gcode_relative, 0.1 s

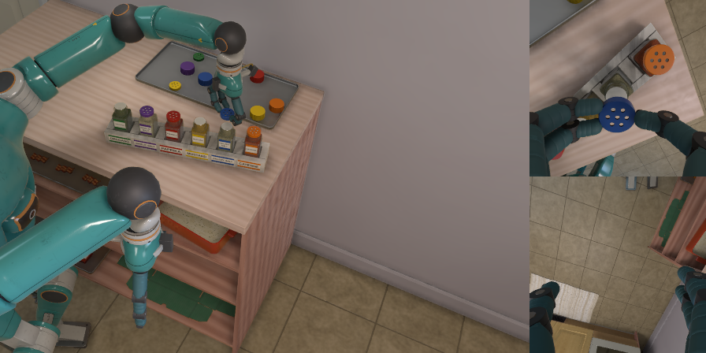R 510 -252 1150, 0 0 -100, 0 100 0, 126, tips 0 -75 146, 12 74 147, -12 74 147. L 591 296 1032, 0 0 -100, 60 -80 0, 30, tips 0 25 130, 12 -22 130, -12 -23 131. Base. Camera 666 -685 1947, 3 65 -76, 100 5 8

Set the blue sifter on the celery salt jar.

T2 G91 G1 X-0.2 Y0.0 Z-6.9 A0.0 B0.0 C0.0 S15.1
